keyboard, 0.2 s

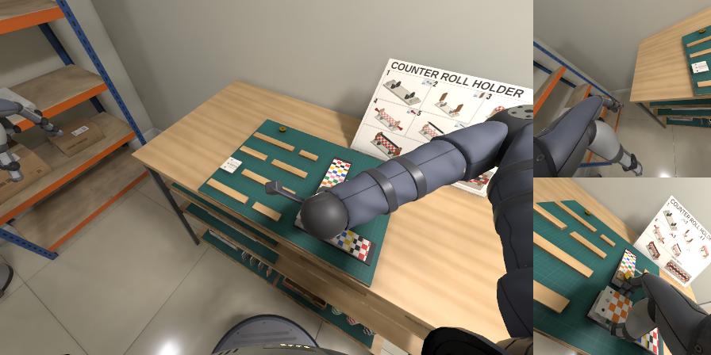R 127 495 274, -2 100 4, 52 -3 85, 52, tips 15 14 125, 24 80 126, 6 80 125, -10 42 56, -22 42 51. L -436 290 298, 0 100 0, 6 0 -100, 96, tips 15 12 123, 23 -106 124, 6 -106 125, -10 -40 67, -21 -39 60. Base. Head -3 51. Camera 560, 0 78 63, 100 0 0

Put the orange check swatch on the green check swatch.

R> f10 x15
